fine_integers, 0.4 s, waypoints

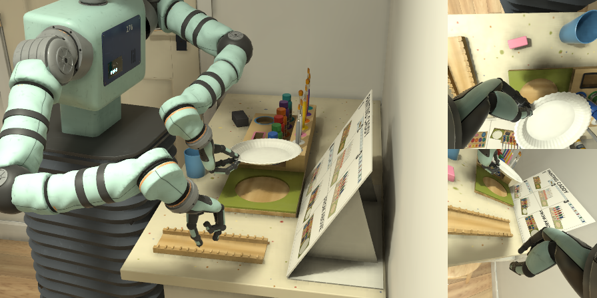R 453 -360 121, 0 0 -100, 63 77 0, 12, tips 13 22 104, 13 57 106, 5 36 62. L 392 -37 125, 59 74 -31, 10 32 94, 0, tips 13 -32 105, 18 -42 105, 4 -43 105. Base. Camera 843 -1239 780, -33 84 -44, 94 35 -3
45337,-36003,12128,10555,29554,-1,1155,1277,2232,10450,1259,5650,10566,532,3645,6239,39215,-3737,12537,6121,21464,14874,0,1308,-3194,10480,1785,-4170,10537,390,-4261,10515,0,0,0

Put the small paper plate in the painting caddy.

45307,-36069,12104,10557,29556,19,1146,1288,2241,10450,1244,5637,10561,528,3653,6258,39213,-3682,5580,6185,21439,14757,0,1391,-4424,10083,1710,-3576,10334,398,-3942,10353,-1,-10,0
